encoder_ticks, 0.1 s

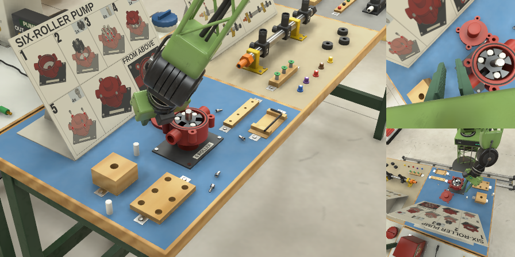R joints -18 33 119 -87 27 -51, 829 135 89, 52 -30 -80, -50 -86 0, 23. Torso joints 586. Camera 179 902 795, 46 -66 -59, -82 -58 1
1844,2428,3397,1053,2352,1466,23,586

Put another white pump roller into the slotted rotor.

1832,2461,3366,1050,2359,1481,23,586
